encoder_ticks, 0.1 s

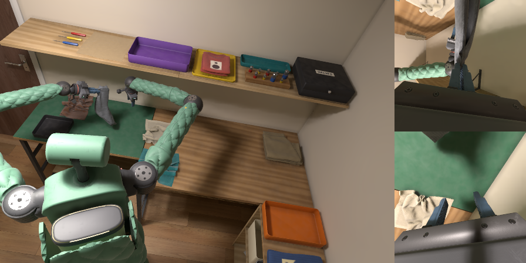R joints 102 48 -111 92 90 -69 -61, 896 -330 224, 19 2 -98, 95 24 19, 57. L joints 104 33 -105 100 136 -17 130, 834 -113 407, 22 -89 -39, 97 17 16, 4. Torso joints 699. Base. Camera -576 -110 1547, 60 -33 -73, -34 -93 15
3208,2599,789,3091,3075,1263,1355,57,3227,2425,855,3190,3598,1854,3531,4,699,0,0,2048

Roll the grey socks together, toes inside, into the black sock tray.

3239,2643,785,3203,2996,1304,1465,55,3185,2443,902,3200,3570,1851,3451,2,697,0,0,2048
